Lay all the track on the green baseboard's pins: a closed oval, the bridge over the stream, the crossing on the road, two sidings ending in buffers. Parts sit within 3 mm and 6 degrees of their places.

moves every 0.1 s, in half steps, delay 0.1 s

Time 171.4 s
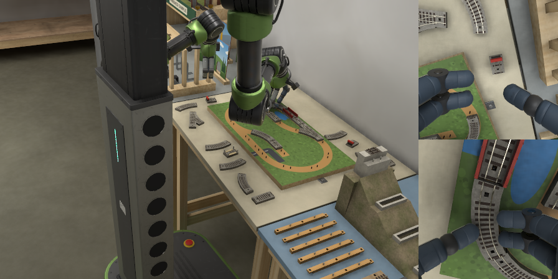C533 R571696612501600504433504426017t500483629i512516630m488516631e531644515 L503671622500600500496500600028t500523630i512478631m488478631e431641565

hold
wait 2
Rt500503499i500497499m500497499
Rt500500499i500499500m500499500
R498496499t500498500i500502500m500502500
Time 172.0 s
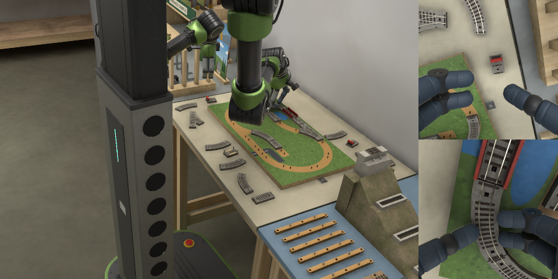C533 R571696612501600504433504426017t500483629i512516631m488516631e531644515 L503671622500600500496500600028t500523630i512478631m488478631e431641565

Rt500497500i500503500m500503500
Rt500495500i500506500m500506500
Rt500492500i500508500m500508500
R499500497
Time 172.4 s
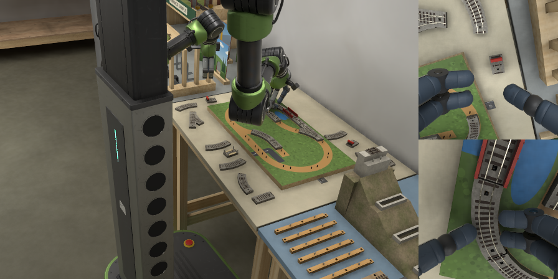C533 R571696612501600504433504426021t500480629i512518631m488518631e531644515 L503671622500600500496500600028t500523630i512478631m488478631e431641565

hold
hold
hold
R499494497
R499486497
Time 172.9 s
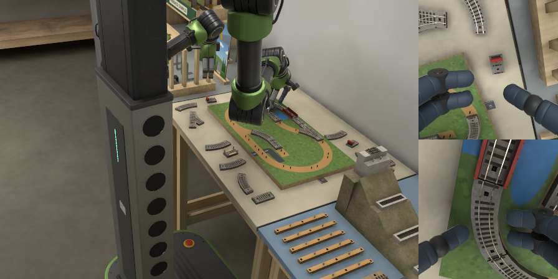C533 R571696612501600504433503426035t500473629i512525631m488525631e531644515 L503671622500600500496500600028t500523630i512478631m488478631e431641565

R499474497
R498462499
R503458495500504500500
R513466487500516500500
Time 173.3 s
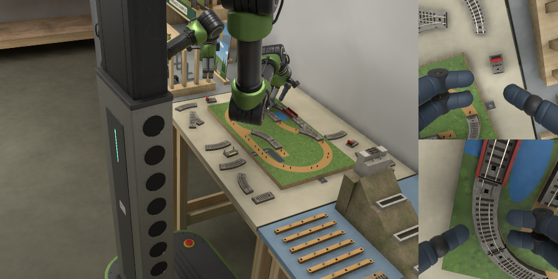C533 R571692612501600504433504426035t500473629i512525631m488525631e531644515 L503671622500600500496500600028t500523630i512478631m488478631e431641565

R529478473499532502500
R542486460499548502500
R555492447499564502500
R567496436499578502500
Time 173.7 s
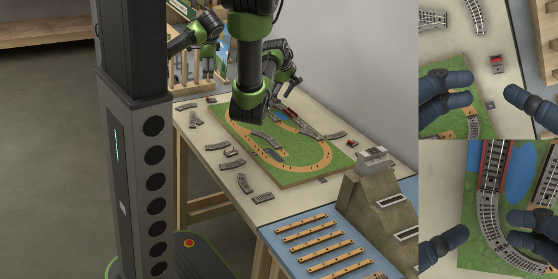C533 R575688609501600503422503438035t500473629i512525631m488525631e532644515 L502671622500600500496500600028t500523630i512478631m488478631e431641565

R575498431499586502500
R578498429499590502500
R578498429497590501500
R578498429497590501500
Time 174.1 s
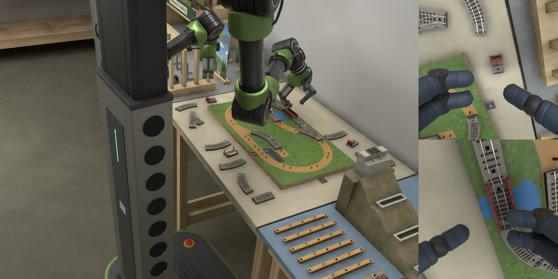C533 R588688598501600503402501482035t500473629i512525631m488525631e534644515 L503671622500600500496500600028t500523630i512478631m488478631e431641565

R577498428497590501500
R578498429497590501500
R577500428497590501500
R578502429497590498500
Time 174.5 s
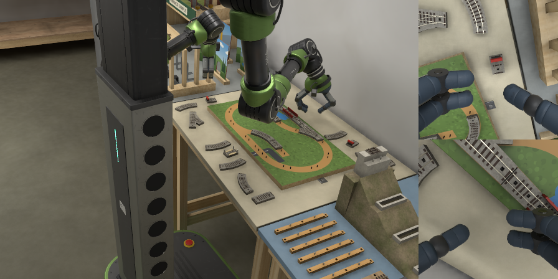C533 R601687585501600501407500536035t500473629i512525631m488525631e540642518 L503671622500600500496500600028t500523630i512478631m488478631e431641565

R573512433497584498500
R566524440497574498500
R552532452498560499500
R537534464498546499500
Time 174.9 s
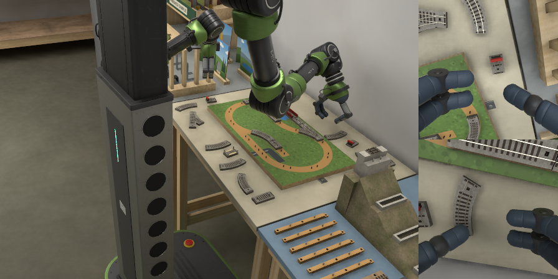C533 R615689574501600499436501577035t500473629i512525631m488525631e548639521 L503671622500600500496500600028t500523630i512478631m488478631e431641565

R522524476500530500500
R510514488
hold
hold
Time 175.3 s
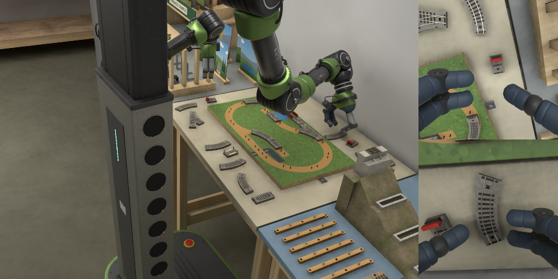C533 R620694569501600499455502589035t500473629i512525631m488525631e553637522 L503671622500600500496500600028t500523630i512478631m488478631e431641564

R498498499
hold
R498504499
R497516498
R497526498
R497528498
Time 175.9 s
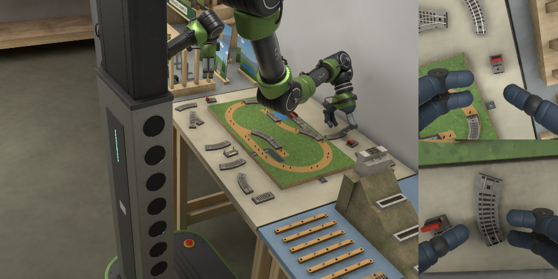C533 R620695569501600499455502589035t500473629i512525631m488525631e553637522 L503671622500600500496500600028t500523630i512478631m488478631e431641565

R498524499
R498516499
R498510499
hold
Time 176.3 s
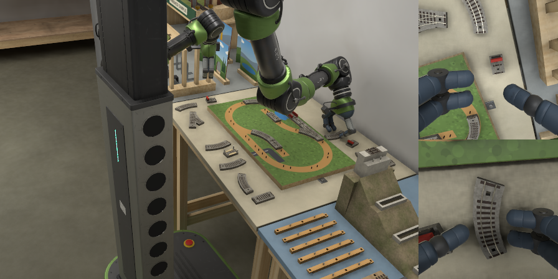C533 R620700569501600498455502589035t500473629i512525631m488525631e553637522 L503671622500600500496500600028t500523630i512478631m488478631e431641565

hold
R499500497
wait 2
Rt500504501i500495500m500495500
hold
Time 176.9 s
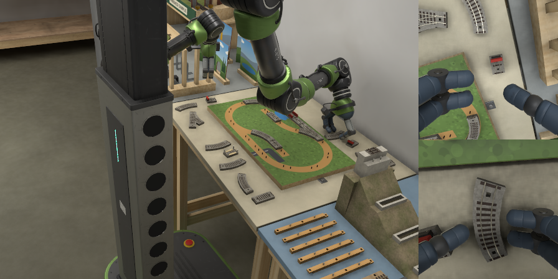C533 R620701569501600499455502589035t500473629i512525631m488525631e553637522 L503671622500600500496500600028t500523630i512478631m488478631e431641565

Rt500505500i500495500m500495500
Rt500505500i500495500m500495500
Rt500505500i500495500m500495500
Rt500505500i500495500m500495500
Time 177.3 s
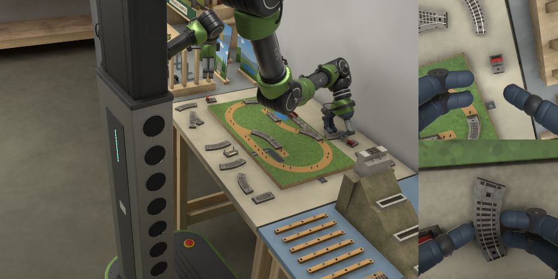C533 R620701569501600499455502589023t500479630i512519631m488519631e553637522 L503671622500600500496500600028t500523630i512478631m488478631e431641565

Rt500505500i500495500m500495500
Rt500501500i500499500m500499500
Rt500502498i500498498m500498498
Rt500504497i500497498m500497498
R498496499i500497498m500497498
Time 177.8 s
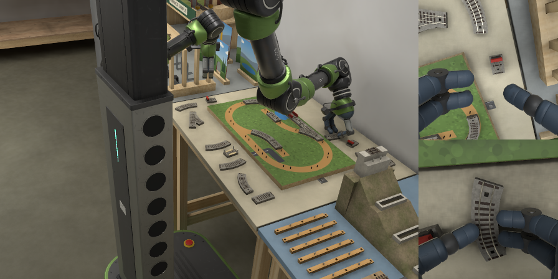C533 R620701569501600499455502589017t500482629i512516631m488516631e553637522 L502671622500600500496500600028t500523630i512478631m488478631e431641565

R498488499t500506497i500495498m500495498
R498476499t500507497
R498464499i500494498
R496452495500494500500m500494498
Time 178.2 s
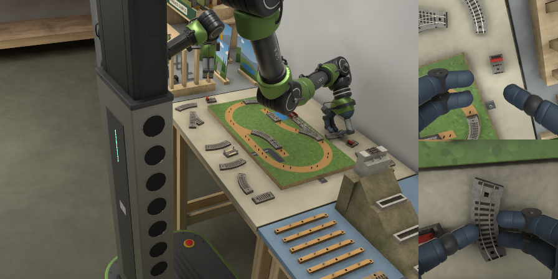C533 R620699569501600499455502589017t500482629i512516631m488516631e553637522 L503671622500600500496500600028t500523630i512478631m488478631e431641565

R492444486500484500500
R484446473500466500500
R476458459500450500500
R466474445500432500500
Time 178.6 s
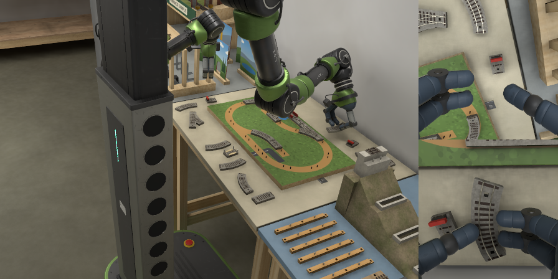C533 R619692568501600499450502587017t500482629i512516631m488516631e550639519 L503671622500600500496500600028t500523630i512478631m488478631e431641565

R461488435500420500500
R458496428498412499500
R456502427498408499500
R457508430498412499500
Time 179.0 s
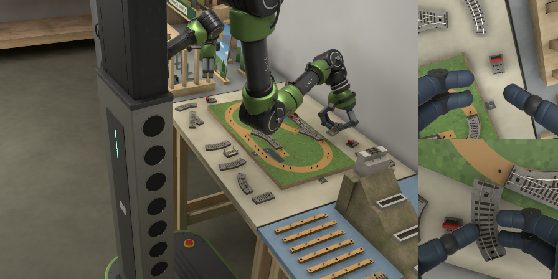C533 R613687557501600499416501554017t500482629i512516631m488516631e538646505 L502671622500600500496500600028t500523630i512478631m488478631e431641564

R462518438500422500500
R470522450501436498500
R479522463501454498500
R485516476501470498500
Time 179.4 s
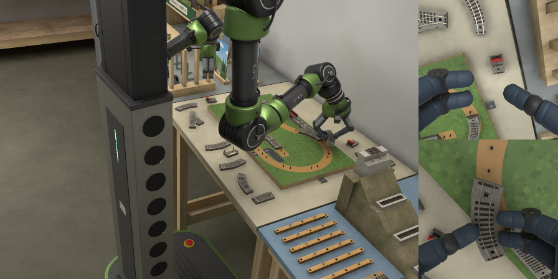C533 R606690546502600500400502508017t500482629i512516631m488516631e524648491 L503671622500600500496500600028t500523630i512478631m488478631e431641565

R491510487
hold
hold
hold
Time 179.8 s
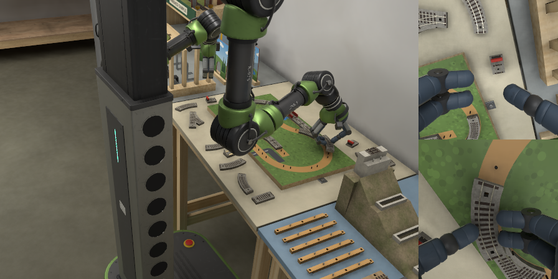C533 R604692543502600500400502495017t500482629i512516631m488516631e520648487 L503671622500600500496500600028t500523630i512478631m488478631e431641565

R498506499
R496510500
R496514500
R496512500
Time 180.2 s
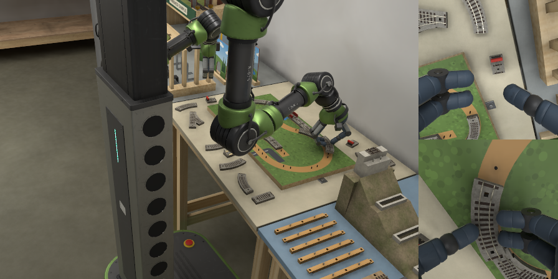C533 R604693543502600500400502495017t500482629i512516631m488516631e520648487 L503671622500600500496500600028t500523630i512478631m488478631e431641565

R497510498
R498508499
R498508499
R500508500
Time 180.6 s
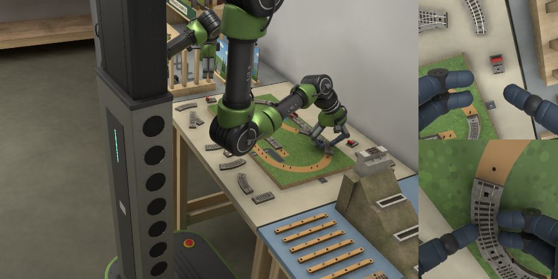C533 R604695543502600500400502495017t500482629i512516631m488516631e519648486 L503671622500600500496500600028t500523630i512478631m488478631e431641565

hold
hold
R498500499
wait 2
Rt500504498i500497498m500497498
R498498499t500501500i500499500m500499500
Rt500498500i500502500m500502500
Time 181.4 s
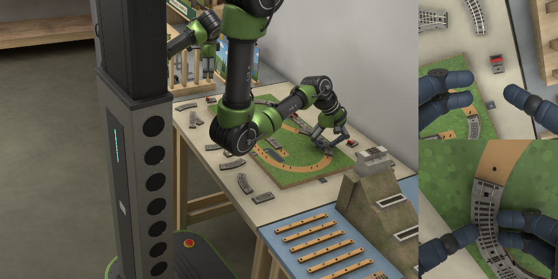C533 R604696543502600500400503495017t500482629i512516631m488516631e519648486 L503671622500600500496500600028t500523630i512478631m488478631e431641565

Rt500497500i500503500m500503500
Rt500495500i500505500m500505500
Rt500492500i500509500m500509500
Rt500494500i500507500m500507500
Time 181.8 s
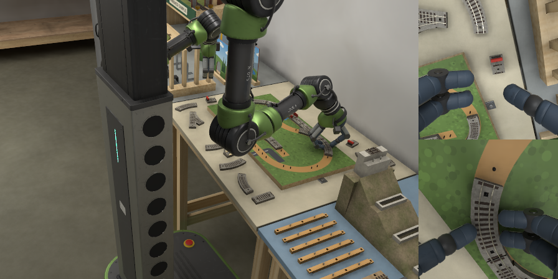C533 R604696543502600500400502495020t500480629i512518631m488518631e519648486 L503671622500600500496500600028t500523630i512478631m488478631e431641565

hold
hold
hold
R498494499
R498488499
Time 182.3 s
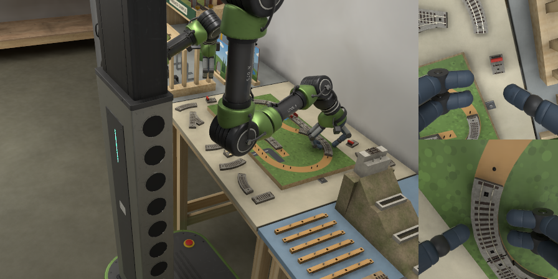C533 R604696543502600500400502495035t500474629i512525631m488525631e519648486 L503671622500600500496500600028t500523630i512478631m488478631e431641565

R498474499
R498462499
R505458503500506500500
R518466509500518500500
